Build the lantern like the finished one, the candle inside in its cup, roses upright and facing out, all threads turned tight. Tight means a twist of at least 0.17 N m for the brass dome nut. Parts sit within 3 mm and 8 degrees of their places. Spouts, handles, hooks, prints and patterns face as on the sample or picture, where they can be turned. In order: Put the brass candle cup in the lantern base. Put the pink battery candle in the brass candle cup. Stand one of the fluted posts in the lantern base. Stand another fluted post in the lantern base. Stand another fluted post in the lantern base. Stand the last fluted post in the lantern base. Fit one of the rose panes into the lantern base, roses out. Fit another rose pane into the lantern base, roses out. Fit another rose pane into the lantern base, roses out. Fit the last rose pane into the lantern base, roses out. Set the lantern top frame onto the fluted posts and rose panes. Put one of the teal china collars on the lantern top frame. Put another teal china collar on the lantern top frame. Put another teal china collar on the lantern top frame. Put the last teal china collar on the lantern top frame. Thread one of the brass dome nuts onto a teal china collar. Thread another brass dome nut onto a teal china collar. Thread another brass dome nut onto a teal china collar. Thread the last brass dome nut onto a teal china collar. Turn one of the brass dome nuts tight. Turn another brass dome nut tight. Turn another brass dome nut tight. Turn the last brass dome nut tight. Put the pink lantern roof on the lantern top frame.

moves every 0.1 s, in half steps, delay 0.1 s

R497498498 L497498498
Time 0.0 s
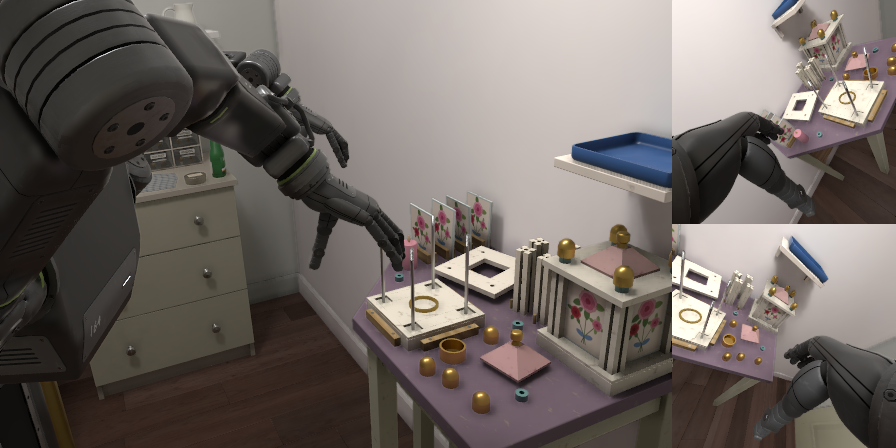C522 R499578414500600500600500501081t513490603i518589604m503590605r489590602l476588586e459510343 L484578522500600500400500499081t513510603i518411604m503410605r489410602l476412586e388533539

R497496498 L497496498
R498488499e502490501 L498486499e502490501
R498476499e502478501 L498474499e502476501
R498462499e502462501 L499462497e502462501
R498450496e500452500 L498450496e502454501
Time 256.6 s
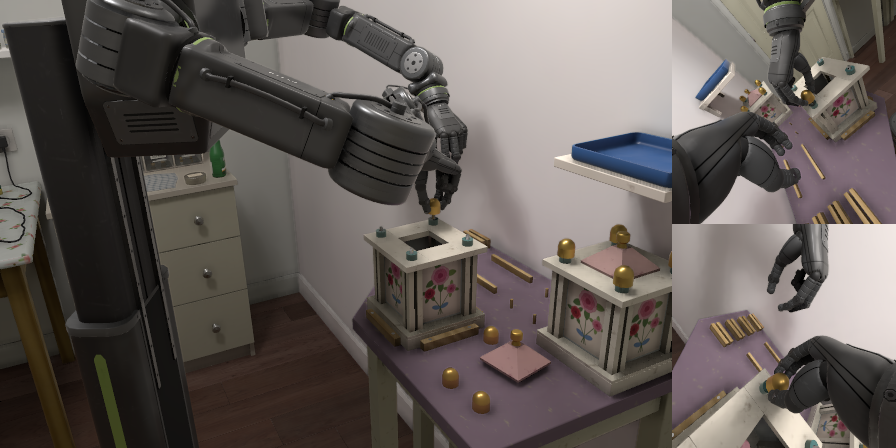C522 R535591493501600500579499562017t513524604i520553605m506553605r491535547l482535543e506541403 L544583525500600500464500593025t512480604i520442605m505442605r492467555l482467550e485511592

R498512499
R498510499
R498508499
hold
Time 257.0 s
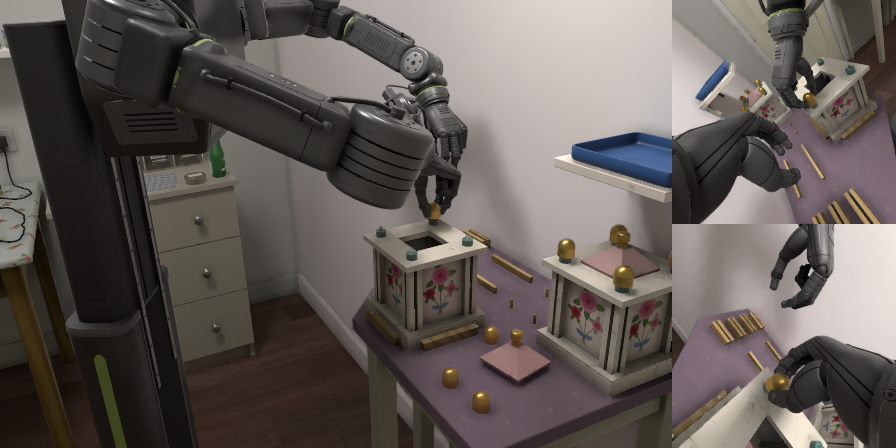C522 R535593493501600500579499562017t513524604i520553605m506553605r491535547l482535543e506542403 L544583525500600500463500593025t512480604i520442605m505442605r492467555l482467550e485511592

R498498499
R497498498
hold
hold
hold
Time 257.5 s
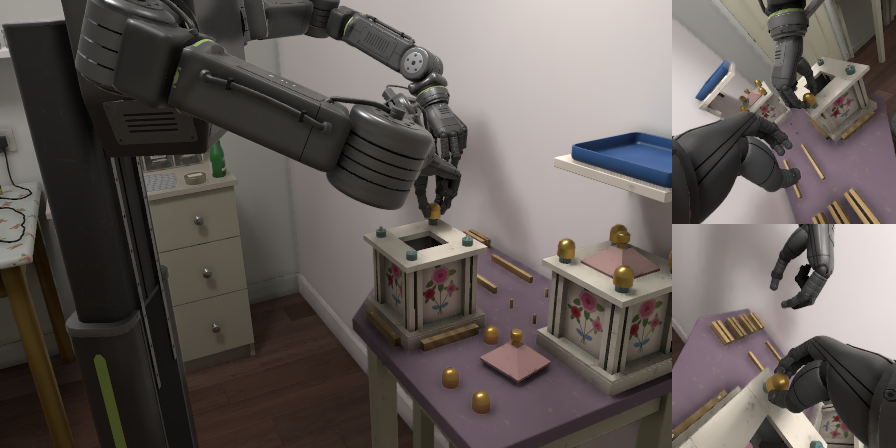C522 R535593493501600500579499562017t513524604i520553605m506553605r491535547l482535543e506542403 L544583525500600500464500593025t512480604i520442605m505442605r492467555l482467550e485511592

hold
R498498496500506500500
R498500496500532500500
R497500498500564500500e508502539
R496500499500586500500e526468562
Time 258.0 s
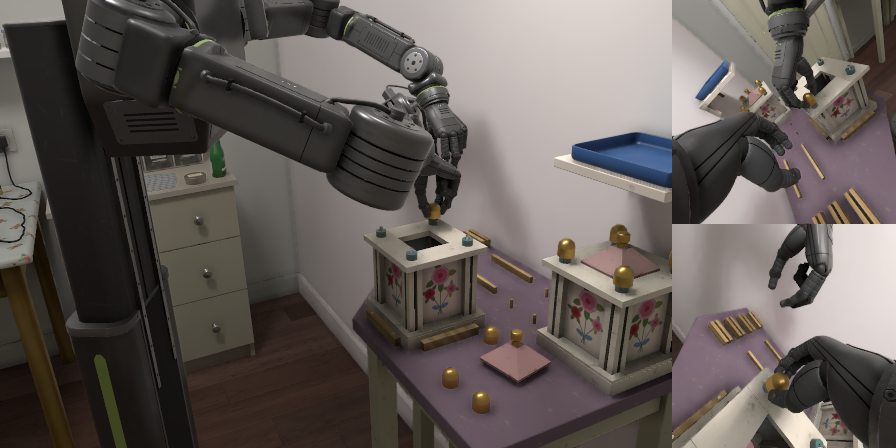C522 R535593493501600499582499558017t513524604i520554605m506553605r491535547l482535543e506543404 L544583525500600500463500593025t512480604i520442605m505442605r492467555l482467550e485511592

R494500501500596500500e551392593
R496500499500598500500e556334623
R498498496498596499500t504514496m499492497r500501500e538328635
R500498493498572496500e515380608
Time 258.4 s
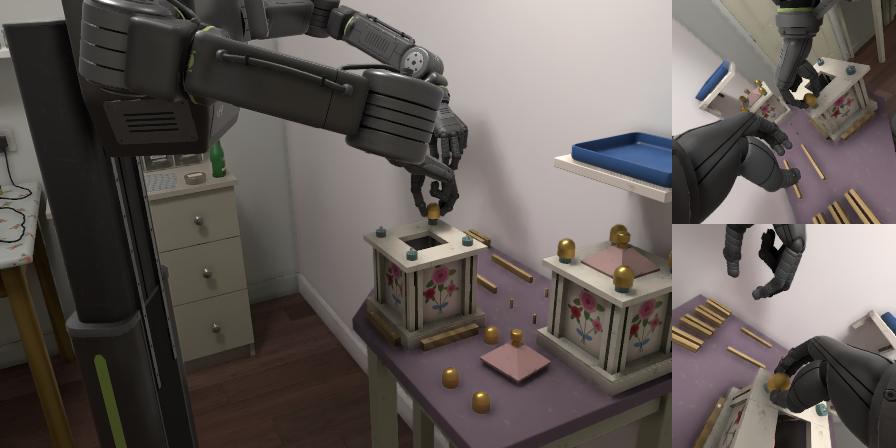C522 R535593493500600500599500511017t510525604i520554605m506554605r491535547l482535543e512530417 L544583525500600500464500593025t512480604i520442605m505442605r492467555l482467550e485511592

hold
hold
hold
hold
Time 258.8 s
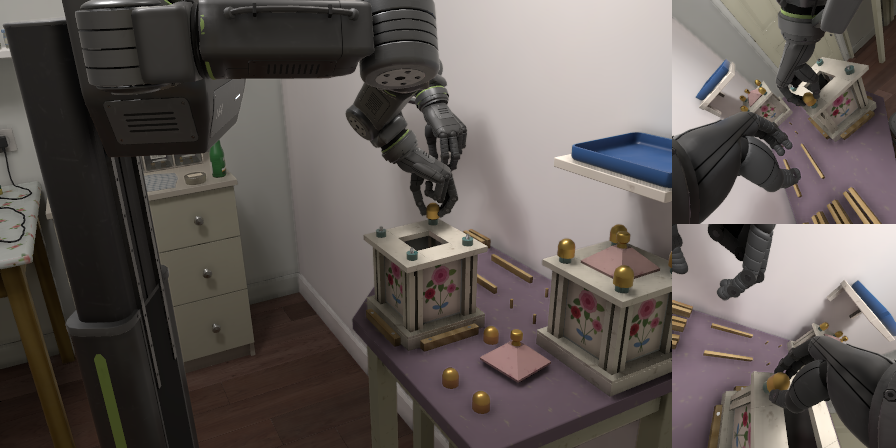C522 R535593493501600499598499480017t512524604i520554605m505553605r491536547l482535543e514515430 L544583525500600500463500593025t512480604i520442605m505442605r492467555l482467550e485511592

hold
Rt501508498i499495499m500497499
Rt499500500i500500501m500501500
Rt500499500i500501500
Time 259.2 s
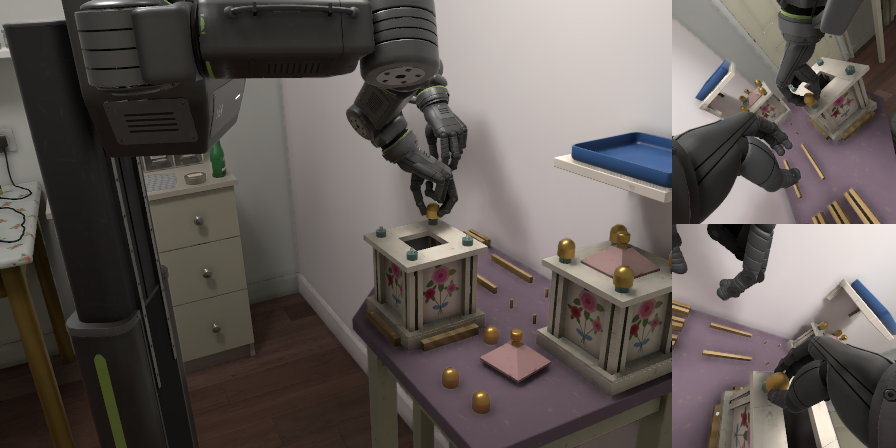C522 R535593493501600499598499479018t514523605i520554605m505552605r491536547l482535543e514515430 L544583525500600500463500593025t512480604i520442605m505442605r492467555l482467550e485511592

Rt500499500i500502500m500502500
Rt500499500i500502499m500502500
Rt500498500i500503500m500503500
Rt499494500i500505500m500507500r500498502l500499503
Rt499495500r500498503
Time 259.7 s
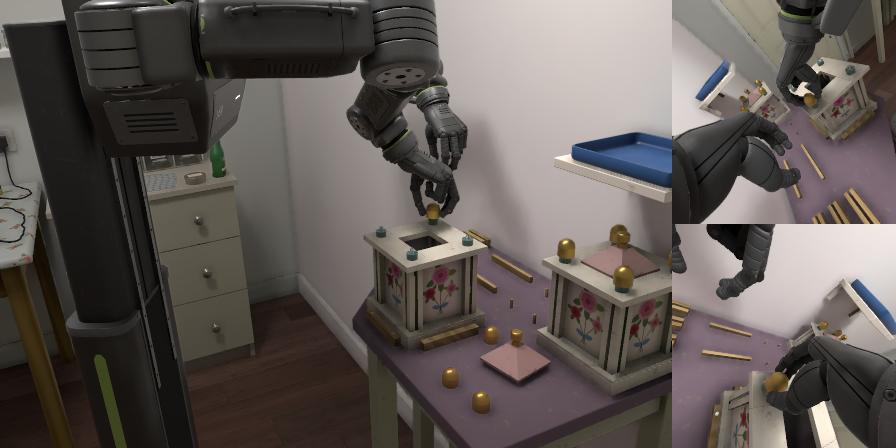C522 R535593492501600499598499479024t513520605i520557605m505556605r491536547l482535543e514515430 L544583525500600500464500593025t512480604i520442605m505442605r492467555l482467550e485511592

Rt500498500r500498506l501498505
Rl500500503
R498490496l500500502
R498478496r500500502l500500501e501478498
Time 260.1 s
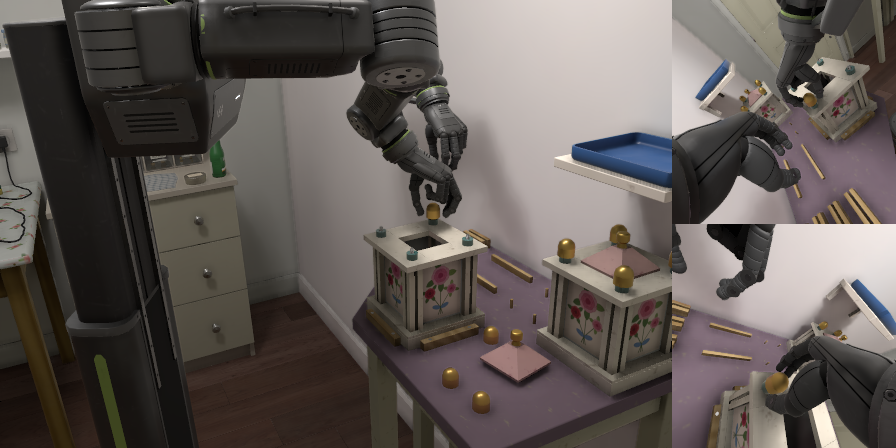C522 R535593493501600499598499479031t513517605i520561606m505561605r491534553l482534548e514515430 L544583525500600500464500593025t512480604i520442605m505442605r492467555l482467550e485511592

R498466475500494500500r500500502l500500501
R501464441500484500500e503442440
R504472402500474500500l501500501e500436405
R506484375500466500500e492442380
